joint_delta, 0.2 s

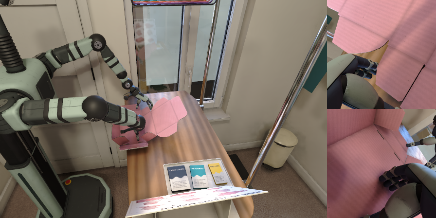R joints 98 10 34 77 -3 -24 -92, 510 -8 874, 1 1 -100, 2 100 1, 68, tips 12 -1 104, 18 80 105, 3 79 105, -10 80 102. L joints 113 8 -2 92 -13 14 -22, 576 218 888, 1 0 -100, -97 24 -1, 81, tips 13 10 103, 17 -88 105, 3 -89 106, -11 -90 102. Torso joints 809. Base. Camera 491 -814 1661, 17 78 -60, 98 -20 1

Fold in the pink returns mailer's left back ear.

R491494496489506499501506t498499499i500500500m498507501r500500500 L501515484535471528465500t500499500i500499500m500500500 B500500500
